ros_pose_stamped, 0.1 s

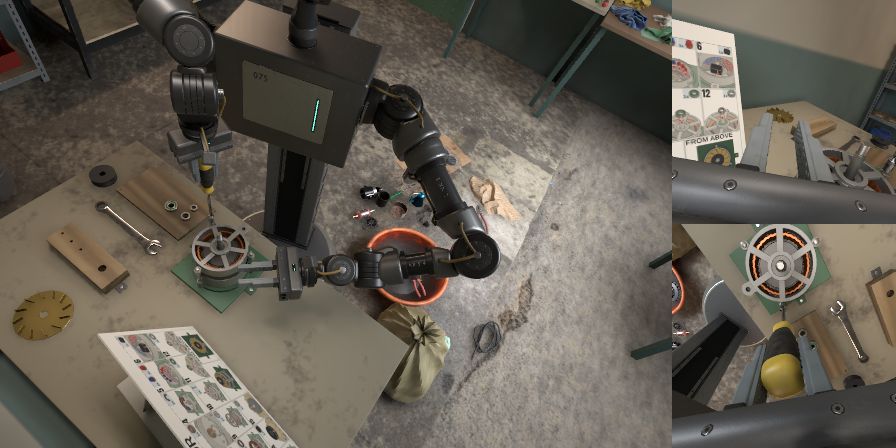R 364 -93 306, 0 -1 -100, 78 -63 0, 29. L 510 57 196, 43 -90 1, -90 -43 0, 24. Base. Camera 858 215 973, -58 -1 -81, -27 95 18
right_pose: {position: {x: 0.3638, y: -0.0933, z: 0.3057}, orientation: {x: 0.902, y: 0.432, z: -0.003, w: 0.003}}
right_gripper: {position: 0.0290}
left_pose: {position: {x: 0.5103, y: 0.0569, z: 0.1964}, orientation: {x: 0.595, y: -0.378, z: 0.599, w: 0.379}}
left_gripper: {position: 0.0241}
base: {forward: 0.0000, left: 0.0000, turn_left: 0.000}

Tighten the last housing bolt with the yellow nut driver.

right_pose: {position: {x: 0.3638, y: -0.0932, z: 0.3063}, orientation: {x: 0.753, y: 0.658, z: -0.002, w: 0.004}}
right_gripper: {position: 0.0002}
left_pose: {position: {x: 0.5103, y: 0.0571, z: 0.1963}, orientation: {x: 0.595, y: -0.378, z: 0.599, w: 0.379}}
